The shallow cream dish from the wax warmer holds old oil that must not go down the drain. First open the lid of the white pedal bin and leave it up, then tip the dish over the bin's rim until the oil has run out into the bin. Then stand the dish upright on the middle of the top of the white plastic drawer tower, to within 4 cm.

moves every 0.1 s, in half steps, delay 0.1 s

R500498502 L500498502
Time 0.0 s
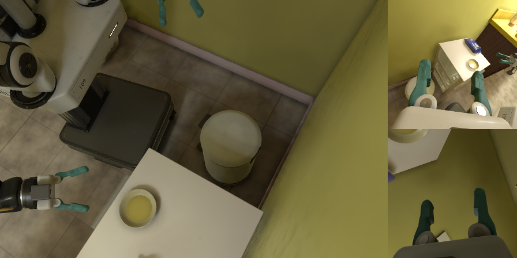C567 R427663282594531513494477597072e376579315 L484630370526541413406490467072e406569437

R500502502 L500504502
R500516502e500518500 L500516502e500518500
R500532502e500536502 L500532502e498536500
R500548502e500548500 L500548502e500548500
R500556502e499552492 L500556502e506546498
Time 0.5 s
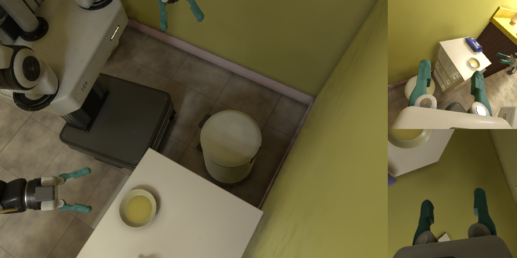C567 R427668282594531513494477597072e376582315 L484635370526541413406490467072e407572437

R500552500e501550492 L500552502e504546498
R500544500e500546498 L500546502e500544500
R500542502e500544500 L498544502e500544500
R500542504e500544500 L498544502e500544500
R500540502e500542502 L500540502e498544500
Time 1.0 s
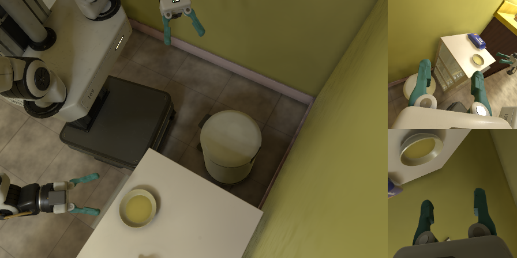C567 R428681282594531513494477597072e376595314 L484648370526541413406490467072e407583437

R498530502e501538510 L500530502e492544503
Re501524510 L500514502e492530503
R500502502 L500502502
hold
hold
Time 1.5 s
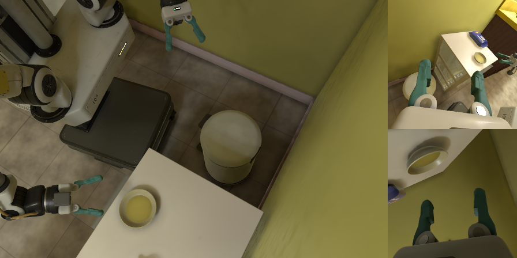C567 R427686282594531513494477597072e376602315 L484653370526541413406490467072e406592437

hold
hold
L510510503498496502500
L522524502496494506500
L536544503493488512500
L546560503491482517497
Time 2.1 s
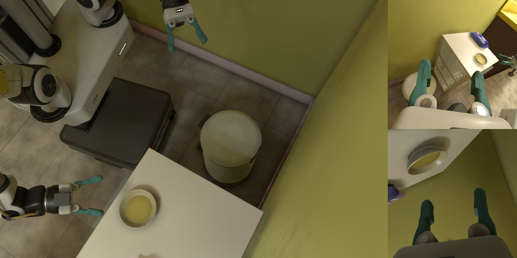C567 R427686282594531513494477597072e376602315 L486655370527541413407488466072e409591436

L550576506488476521500
L548588506486474525495
L540594507486472525500
L531594508486472525500
L523594510486472525500
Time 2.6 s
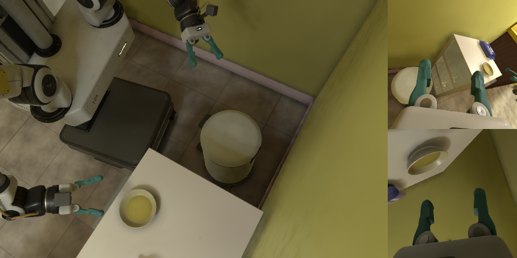C567 R428686282594531513494477597072e376602315 L497674370536538415419467452072e430594428

L517594509486472527497
L509594509486472527500
L503594510486472527500
L499594510486472525500
L497594512486472525497
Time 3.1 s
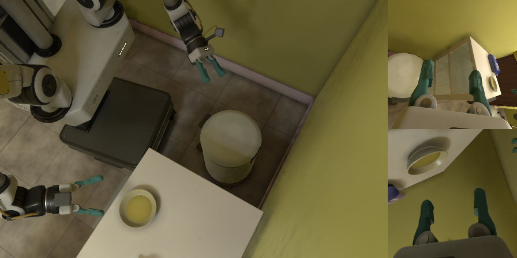C567 R428686282594531513494477597072e376602315 L502698372547537420442444440064e449605420

L493594512486472525500
L489594513486472527500
L485592511486472527500
L483592511486472525497
L481594511486472525500
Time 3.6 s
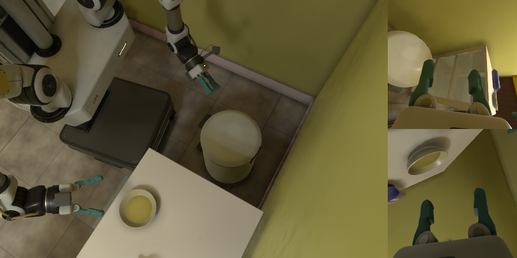C567 R428686282594531513494477597072e376602315 L500722374556540428472427438061e464623415

L479594512486472525500e540586501
L475594512486474527500e534586507
L473594514486474527494e527590508
L473592514486474525500e521586508
L471592514486472525500e515590509
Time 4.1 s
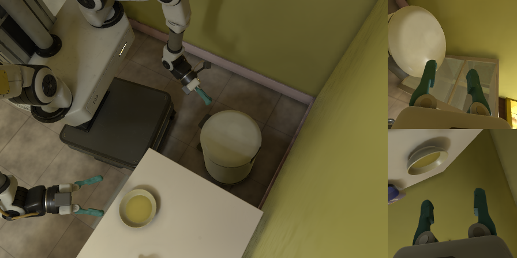C567 R428686282594531513494477597072e376602315 L495746377563545436504417445052e474645415

Re502500498 L467592514488472527500e509588511
L467592514488474527500e503584512
L469586512488476525500e499580516
L471576510488478521500
L477556508491484515500
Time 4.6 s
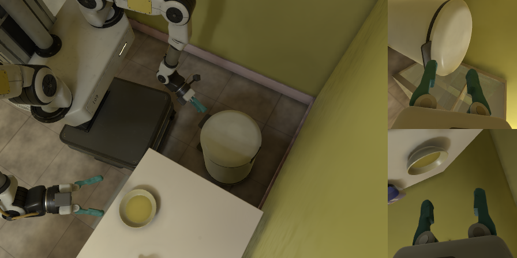C567 R428686282594531513494477597072e377602315 L487770380566553446534415459052e476667418

L486536505493490510500
L494516504498496506500
hold
hold
hold
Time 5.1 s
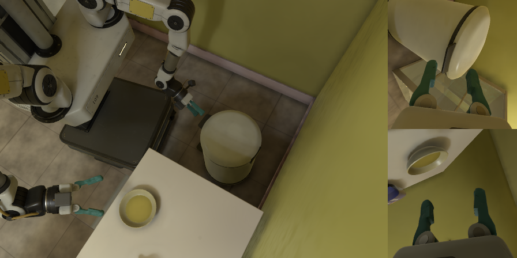C567 R428686282594531513494477597072e377602315 L484778381565556449544417466052e475675419

hold
hold
L498498502
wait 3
R506498496502504500500 L506510494500498500500
R517498491506510500496 L513522487
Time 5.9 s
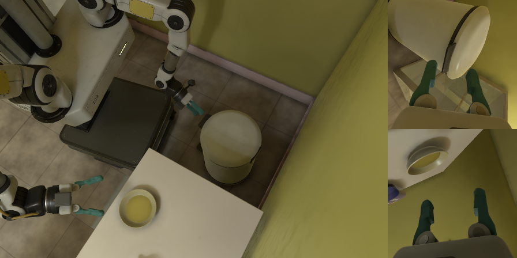C567 R428686282594531513494477597072e377602315 L484778381565556449544417466052e475675419

R529500484512518501500 L522534478500496500500
R540502479516526501493 L528536472
R550502474518532503500 L530524472
R552500470520534503500 L528504476
R552500470522536502500 L519478487
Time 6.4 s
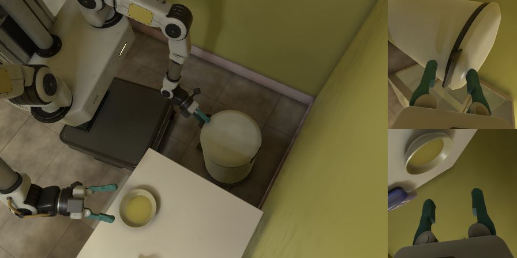C567 R437687277595532498513466593065e379602315 L490786375567556451545417467052e472681416

R552502470522538502494 L508458495e512466505
R548502474522538500500 L504438498e517446511
R544500477522536500500 L508422495e517430509
R540502479522536498500 L519404487500502500500e516408507
R536500481520536498495e510498503 L528392480500504500500e510396507
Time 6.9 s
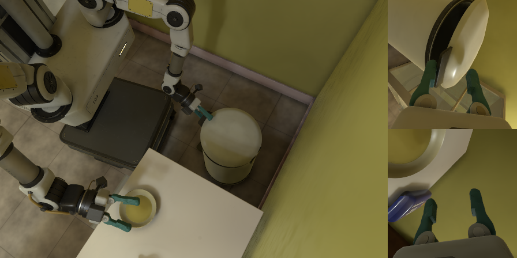C567 R450688269591534476539449576059e384601316 L493772373566557451545418466052e475671417

R531502484522538498500e514498505 L536386473500506500500e501388508
R527502488522538496497 L542390469500508500500
R525502492520538496500 L549394464500510500500
R521502494520538496497 L555398460500510500500
R516500497521538494500 L564404455500508500500
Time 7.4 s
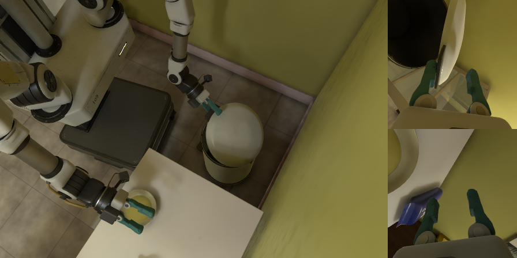C567 R457689265581538455557435550048e388601317 L502746366562558447544418463052e475644419

R514502499521536494497 L570414449500508500500e480442504
R510502503519536493500 L578422444500508500500e484462503
R508504505519538491497 L583432440500508500500e488478497
R503504508519538491500 L585440438500508500500
R501504510519538491497 L587448438500508500500
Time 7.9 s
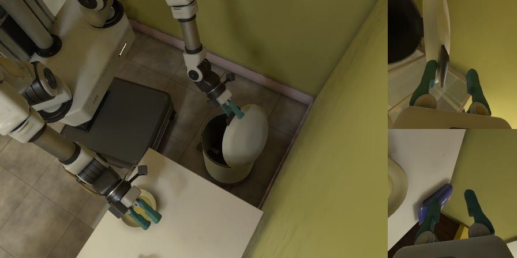C567 R460690265567542439563425518042e393600320 L520727352558559444543419459052e470630419

R497504514519536491500 L587458438500508500500
R495504518519536491497 L581470442502508500500
R490504521519536491500 L566482453
R488504523519538489496 L551490466500504500500
R486506527517538489500 L536494477
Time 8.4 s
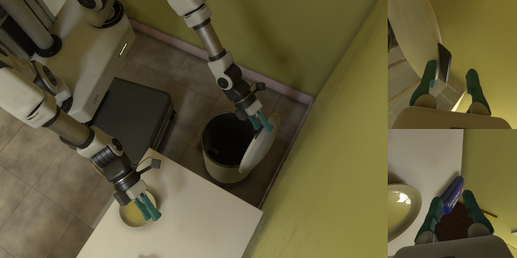C567 R459692269549548428558420485033e397599325 L540719337554560441541420455052e471637414

R486508531517538491497 L527496482
R481508535517538491500 L513498489
R479508535519538489497 L504500498
R477508540519538489500e503498508 L500498502
R477510542519536491490
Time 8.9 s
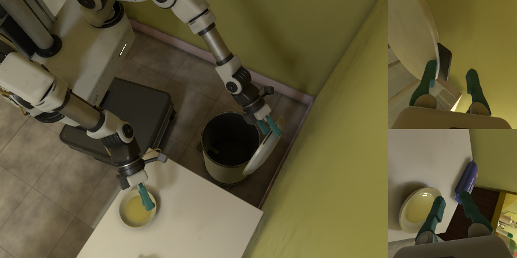C567 R455694277530556423540419457026e400598329 L545719334553560440540420455052e472643411

R474512546519536491500
R474512548519536491500
R472510552519538491500
R472510554519536491500
R474512554519534493500
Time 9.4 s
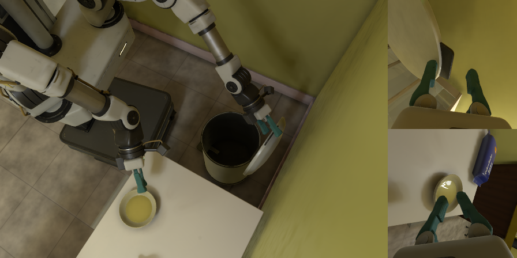C567 R449697290510567426517426435016e400597333 L545719334553560440540420455052e472643411

R476512548518530495500
R483508539514524495500
R488504525510516497500
R493502512
R496500504
